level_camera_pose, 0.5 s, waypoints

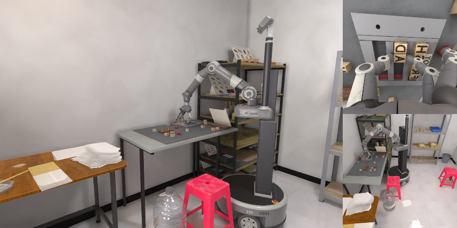R 149 432 2104, -4 100 4, -69 -6 73, 30, tips 0 -28 176, 30 108 168, 0 26 179, -30 116 165. Base. Camera 491, 0 17 99, 100 1 0
R537608776496600504431494573030t500500500i500500500m500500500r500500500 B500500500

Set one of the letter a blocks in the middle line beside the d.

R537609776496600504431494572028m500500499
